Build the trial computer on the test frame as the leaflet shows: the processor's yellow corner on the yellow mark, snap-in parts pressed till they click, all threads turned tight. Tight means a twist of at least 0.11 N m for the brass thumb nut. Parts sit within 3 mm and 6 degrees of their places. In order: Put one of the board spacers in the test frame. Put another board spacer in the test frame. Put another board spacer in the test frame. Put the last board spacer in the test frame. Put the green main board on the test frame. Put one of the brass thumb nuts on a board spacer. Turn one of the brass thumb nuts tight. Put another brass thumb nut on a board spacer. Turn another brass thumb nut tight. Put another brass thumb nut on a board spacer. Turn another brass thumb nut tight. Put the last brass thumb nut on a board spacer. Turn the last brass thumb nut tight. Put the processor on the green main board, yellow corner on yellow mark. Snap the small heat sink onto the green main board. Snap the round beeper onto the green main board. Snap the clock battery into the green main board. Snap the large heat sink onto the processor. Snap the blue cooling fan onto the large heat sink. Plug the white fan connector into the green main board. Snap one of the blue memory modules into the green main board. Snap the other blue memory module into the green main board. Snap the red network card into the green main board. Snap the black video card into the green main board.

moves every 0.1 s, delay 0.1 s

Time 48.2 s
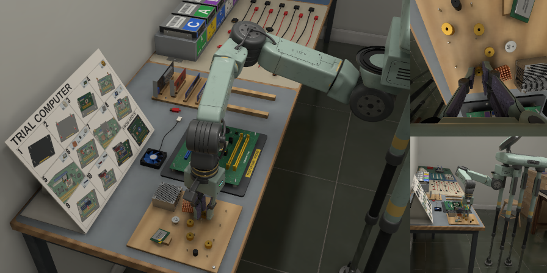C541 R497725442500600500411500546015e525656528

R503470507500493500500
R507465516500484500500
R514473529500470500500
R520486541500457499500e516507541
R523497549501450499500e519517548
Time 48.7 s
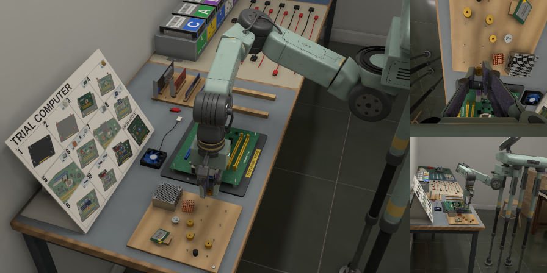C541 R503711453499600499400499507015e531653540

R524500552501446499500
R526501554501444499500
R526501553501444499500
R526501555501443499500e537520546
R526501554501443499500e545509545
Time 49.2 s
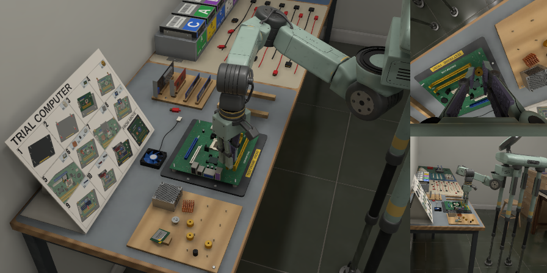C541 R516711481499600499440499420015e547663565

R527501554501443499500e548512541
R527500554501442499500
R526501554501443499500
R524502550501447499500
R520508542501456499500e549511521
